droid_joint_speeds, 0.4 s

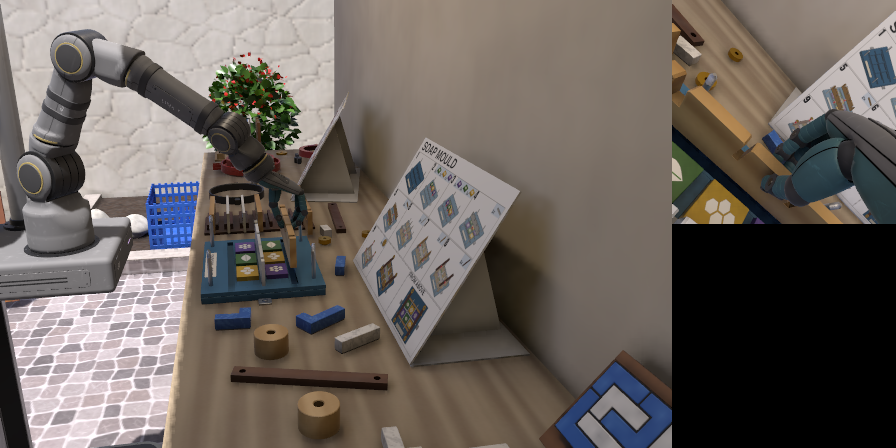R joints 33 19 12 104 23 24 -40, 531 -139 103, 0 0 -100, 100 -1 0, 8, tips 13 28 105, 18 49 105, 3 49 105. Torso joints 533. Base. Camera 420 -1305 490, 17 93 -32, 98 -18 0

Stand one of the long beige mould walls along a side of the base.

[0.11, 0.07, 0.10, 0.01, 0.13, -0.05, -0.17, 1.00, 0.000, 0.000, 0.000, 0.000, 0.000, 0.000, 0.000, 0.000, 0.000, 0.000, 0.000, 0.000, 0.000]
